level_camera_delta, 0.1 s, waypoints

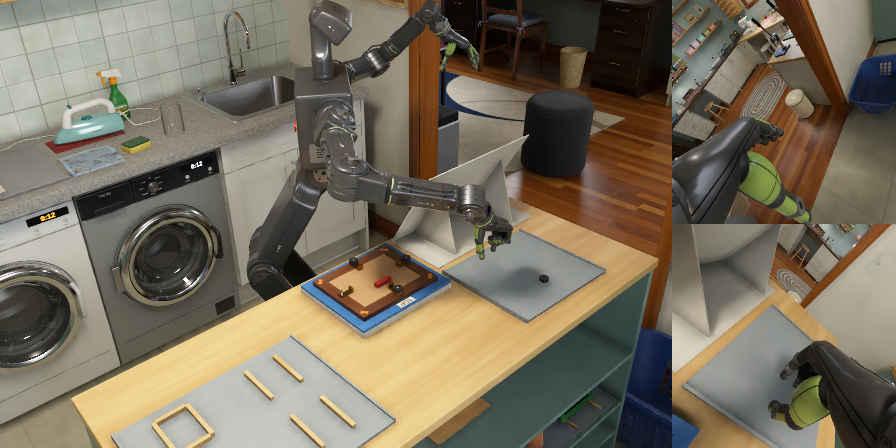R 341 950 1450, 0 100 0, 74 0 67, 19, tips 15 23 124, 15 71 126, 7 43 74, -10 41 66, -21 39 60. L 394 730 2305, 0 100 0, -100 0 -5, 96, tips 15 12 123, 21 -106 124, 4 -106 125, -13 -107 122, -28 -104 102. Base. Camera 1061, -3 50 86, 100 6 0

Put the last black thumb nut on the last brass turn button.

R533503496499512499501t500500500i500500500m500500500r500500499l501500500 L499500501500500500500 B500500500
